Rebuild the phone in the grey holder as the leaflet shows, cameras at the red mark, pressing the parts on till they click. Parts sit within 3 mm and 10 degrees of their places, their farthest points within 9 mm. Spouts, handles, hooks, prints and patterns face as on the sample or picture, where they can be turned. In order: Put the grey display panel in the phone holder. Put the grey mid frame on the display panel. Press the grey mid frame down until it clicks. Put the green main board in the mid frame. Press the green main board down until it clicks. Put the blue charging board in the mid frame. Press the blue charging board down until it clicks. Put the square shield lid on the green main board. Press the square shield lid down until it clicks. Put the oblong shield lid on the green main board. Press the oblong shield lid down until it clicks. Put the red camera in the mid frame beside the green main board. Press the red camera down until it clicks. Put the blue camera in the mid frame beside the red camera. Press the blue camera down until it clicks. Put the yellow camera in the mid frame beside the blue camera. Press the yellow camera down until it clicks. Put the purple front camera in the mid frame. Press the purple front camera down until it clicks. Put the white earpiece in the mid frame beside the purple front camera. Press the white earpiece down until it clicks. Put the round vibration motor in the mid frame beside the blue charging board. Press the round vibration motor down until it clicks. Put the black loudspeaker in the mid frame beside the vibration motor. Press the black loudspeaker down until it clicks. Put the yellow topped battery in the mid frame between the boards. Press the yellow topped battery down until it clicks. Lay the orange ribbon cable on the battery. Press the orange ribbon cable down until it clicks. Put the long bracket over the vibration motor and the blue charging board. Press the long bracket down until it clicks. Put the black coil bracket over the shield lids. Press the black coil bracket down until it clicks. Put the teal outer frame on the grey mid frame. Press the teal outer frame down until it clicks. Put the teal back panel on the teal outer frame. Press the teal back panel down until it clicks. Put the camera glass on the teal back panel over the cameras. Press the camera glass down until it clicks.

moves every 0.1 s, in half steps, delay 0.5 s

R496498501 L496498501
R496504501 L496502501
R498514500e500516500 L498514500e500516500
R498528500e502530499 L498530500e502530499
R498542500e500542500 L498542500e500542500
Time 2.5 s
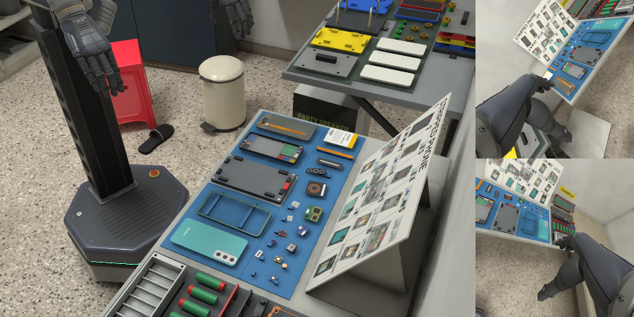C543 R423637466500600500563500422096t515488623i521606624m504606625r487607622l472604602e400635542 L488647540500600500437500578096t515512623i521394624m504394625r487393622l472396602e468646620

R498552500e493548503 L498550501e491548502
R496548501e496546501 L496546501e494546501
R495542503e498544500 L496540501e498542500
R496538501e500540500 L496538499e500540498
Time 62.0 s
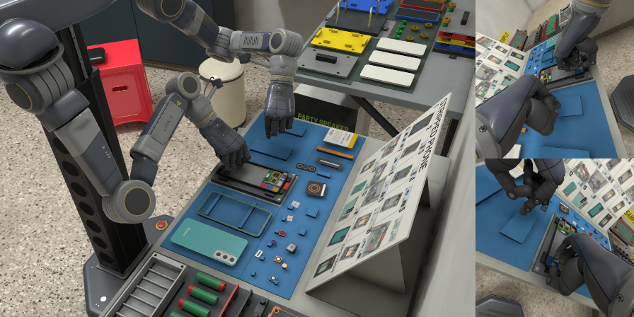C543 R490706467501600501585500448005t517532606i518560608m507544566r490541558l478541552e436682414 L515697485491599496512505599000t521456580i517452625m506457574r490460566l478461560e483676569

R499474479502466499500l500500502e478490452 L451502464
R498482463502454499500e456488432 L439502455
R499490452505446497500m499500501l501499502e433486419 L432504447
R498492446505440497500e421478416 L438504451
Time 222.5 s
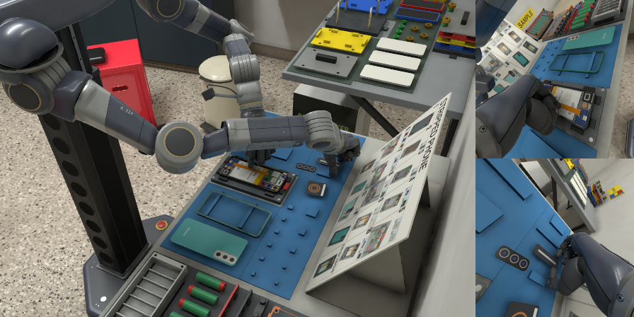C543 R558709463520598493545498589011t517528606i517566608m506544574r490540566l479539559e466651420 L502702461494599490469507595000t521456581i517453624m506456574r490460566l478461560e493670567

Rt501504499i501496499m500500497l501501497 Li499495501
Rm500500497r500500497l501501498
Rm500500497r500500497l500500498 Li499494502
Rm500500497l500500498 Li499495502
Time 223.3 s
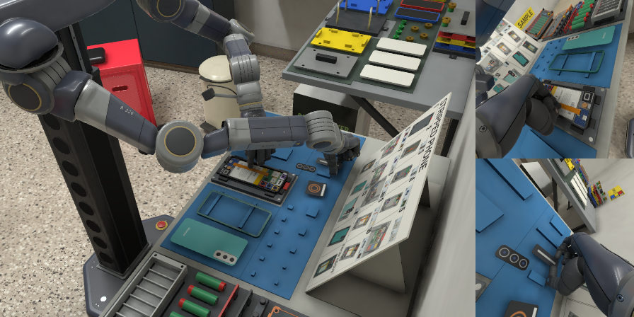C543 R558709463519598493545498590007t518531606i518562608m506544570r490540563l479540556e466651421 L502702461494599490469507595000t521456580i517454624m506456574r490460566l478461560e493670567

R480452499500526498500t500503498r499501499l500501499 L499472531502512499500e510468527
R451464497500536500500 L500474551500514498500i500502499
R425484497500544502500 L500486570500516500500i501504499
R408494497500548500500e449538445 L500492580500516500500
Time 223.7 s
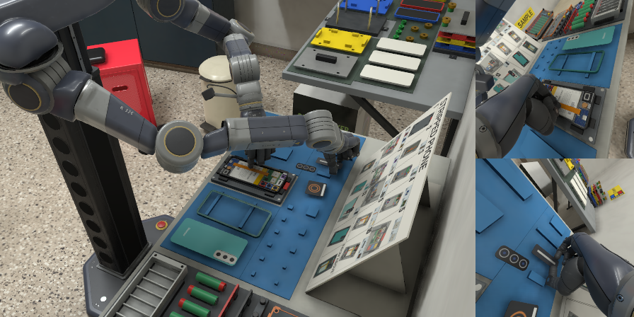C543 R558708463519598493546498589007t518531607i518561608m506544567r490541559l479540554e466651420 L502701461494599491469507595000t521456581i517452625m506456574r490460566l478461560e493670567

R402496498500552500500t500503499i501496499e449548463 L501494584500518500500
R399498495500556500500t500499501i500501501m500500502r500500501l501500501e452546476 L501496576502516500500
R407498495500552500500t499503502i500497502m500500509r500498508l501498507 L500496560502512500500
R445498497500530500500i500497502 L499498529
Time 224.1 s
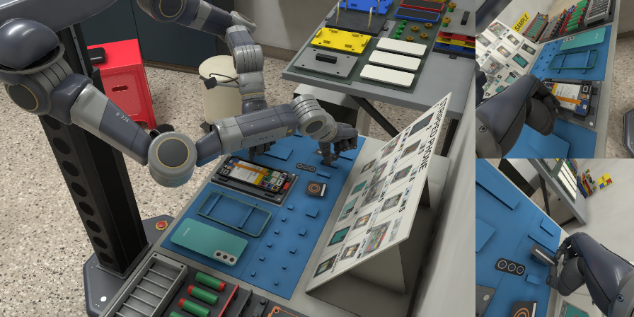C543 R554700462518598489562498579006t518532606i518561608m506544566r490542558l478541553e462651410 L503698468493600493476505597000t521456581i517448626m506456574r490460566l478461560e493665573

R484500498500510502500l500499505
Rt500503500i500495500 L500502498500502500500
Rt500503500
Rt500504499i500497499
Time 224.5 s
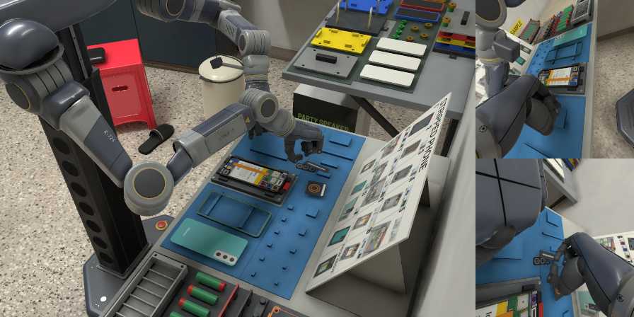C543 R533700461513598483587497550001t518535605i519557606m506544566r490542558l478541553e451660400 L503696486493600493488506599000t521456581i517452625m506456574r490460566l478461560e482659588

R496498501t500504500
R495498495t500500499i500498499 L500498498
R493498484502498500500t501501498i501497498m500500498r500501498l500500498 L510500492500498500500
R490498471506494501500t501502498m500500497r500500497l501500497 L524500483500496500500
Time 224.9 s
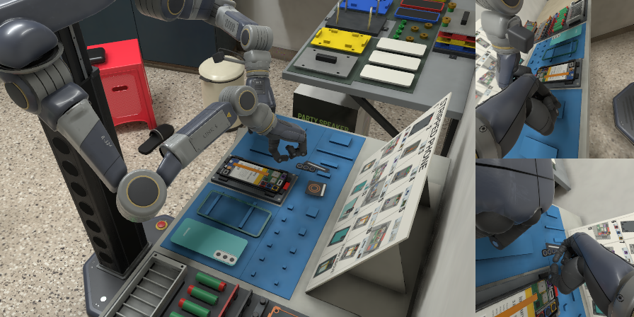C543 R527700460510598481593498537000t517537607i519554608m506544574r490540566l479539560e448663400 L503696489492600494492506599000t521456581i517452625m506456574r490460566l478461560e479658590

R484496453507490504500m500500497 L539502474500496500500
R478494437511486505500m500500497r500500497l501500498 L553502465500494500500
R475492422513482507500m500500497l500501498 L567502458500490500500
R472490409515480508500r500501498e438494449 L579502453500490498500e562492453
